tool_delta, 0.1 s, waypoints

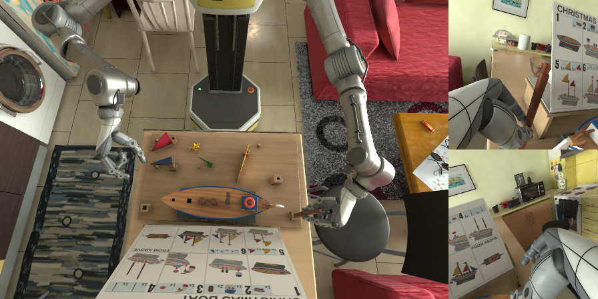R -257 643 172, 57 65 -51, -66 0 -75, 29, tips 13 20 134, 16 82 135, 7 47 80, -11 44 71. L 262 752 48, -72 69 -1, 0 2 100, 0, tips 17 -39 134, 18 -58 135, 7 -47 70, -11 -45 62. Base. Camera 1767, 0 94 33, 100 0 0

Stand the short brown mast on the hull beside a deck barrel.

R500500499500500500501t500500500m500500500r500500500 L529529499500500500501t504462480i508539476m500499497r500498498 B500500500
